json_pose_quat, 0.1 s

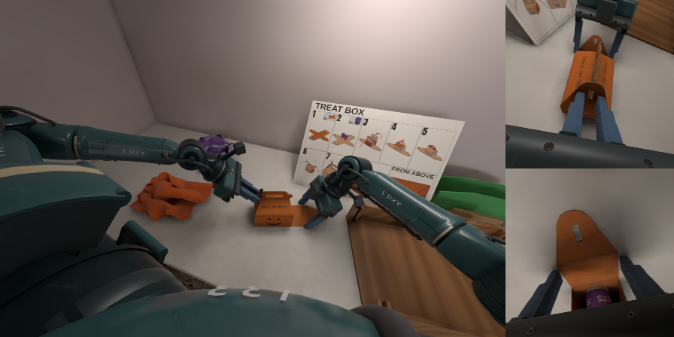R 474 93 15, -23 35 -91, -84 -55 0, 81. L 384 228 105, 39 -59 -70, -84 -55 0, 16. Base. Camera 98 46 511, 62 41 -67, 55 -84 0
{"right": {"position": [0.474, 0.093, 0.015], "rotation": [0.101, -0.860, 0.464, 0.187], "gripper": 0.081}, "left": {"position": [0.384, 0.228, 0.105], "rotation": [0.181, 0.813, -0.438, 0.339], "gripper": 0.016}, "base": [0.000, 0.000, 0.000]}

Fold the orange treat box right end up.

{"right": {"position": [0.474, 0.093, 0.012], "gripper": 0.075}, "left": {"position": [0.385, 0.228, 0.104]}}
